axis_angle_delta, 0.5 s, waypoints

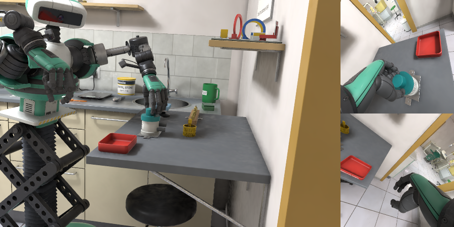R 366 -413 189, 0 0 -100, 100 0 0, 28, tips 15 26 124, 24 68 125, 6 68 125, -10 40 66, -21 39 60. L 496 -12 100, 0 1 -100, -72 70 0, 44, tips 15 -17 125, 21 -76 125, 4 -76 126, -12 -77 122, -27 -79 110. Base. Camera 893 -1155 348, -26 94 -21, 96 28 6

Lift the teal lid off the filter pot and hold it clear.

right position: 0.0 0.0 0.0; gripper: 2.8; thumb: 0.0 0.0 0.0; index: 0.0 -0.1 0.0; middle: 0.0 0.0 0.0; ring: 0.0 0.0 0.0; little: 0.0 0.0 -0.1
left position: 0.2 0.1 -0.1; rotation: 0.00 0.01 -1.00 55.5; thumb: 0.0 0.0 0.0; index: 0.0 0.0 0.0; middle: 0.0 0.0 0.0; little: 0.0 0.0 0.0
base: 0.0 0.0 0.0
